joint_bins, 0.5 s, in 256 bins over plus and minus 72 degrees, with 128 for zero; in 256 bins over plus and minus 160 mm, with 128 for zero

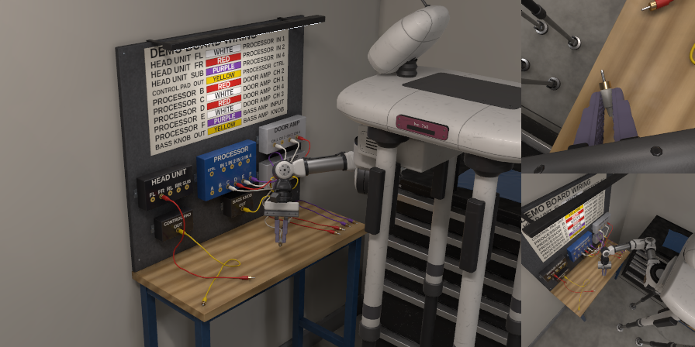R joints 69 80 -102 121 100 -80 -79, 575 25 82, -28 33 -90, 77 64 0, 11. Torso joints 671. Camera -781 1483 1117, 65 -66 -38, -71 -71 0

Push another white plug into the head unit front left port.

100 131 141 125 126 138 178 0 128
